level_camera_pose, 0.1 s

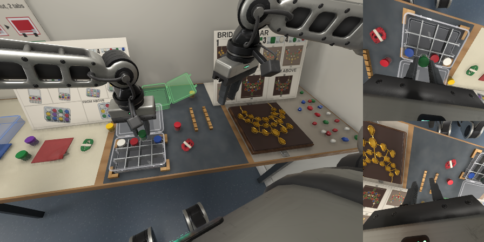R 135 256 318, 0 100 0, -82 0 -57, 31. L -127 345 260, -1 100 -1, -99 -1 -15, 27. Base. Head -23 49. Camera 429, 0 75 66, 100 0 0
R534564329500600500418500443031 L468586315499600499401499485027 B500500500 E500500

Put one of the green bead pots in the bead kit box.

L469587315500600500401500485022
